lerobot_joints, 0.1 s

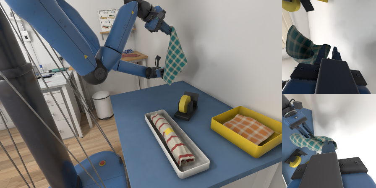R joints -28 19 123 -7 -88 -85, 586 24 366, 77 27 -57, 54 19 82, 2. L joints 0 22 45 117 -65 57, 647 33 160, 54 -81 21, 83 56 0, 26. Torso joints 712. Base. Camera 275 -685 397, 18 89 -42, 97 -24 -10
{"right_j1.pos": -28.2, "right_j2.pos": 19.4, "right_j3.pos": 122.9, "right_j4.pos": -7.2, "right_j5.pos": -87.7, "right_j6.pos": -84.9, "right_grip.pos": 2, "left_j1.pos": -0.1, "left_j2.pos": 21.6, "left_j3.pos": 45.4, "left_j4.pos": 116.6, "left_j5.pos": -65.2, "left_j6.pos": 57.2, "left_grip.pos": 27, "t1.pos": 711.9, "forward.pos": 0.0, "left.pos": 0.0, "turn_left.pos": 0.0}

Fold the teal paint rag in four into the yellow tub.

{"right_j1.pos": -28.2, "right_j2.pos": 19.4, "right_j3.pos": 122.9, "right_j4.pos": -7.2, "right_j5.pos": -87.6, "right_j6.pos": -84.9, "right_grip.pos": 0, "left_j1.pos": -0.1, "left_j2.pos": 21.5, "left_j3.pos": 45.3, "left_j4.pos": 116.6, "left_j5.pos": -65.3, "left_j6.pos": 57.1, "left_grip.pos": 0, "t1.pos": 711.9, "forward.pos": -0.1, "left.pos": 0.2, "turn_left.pos": 0.0}
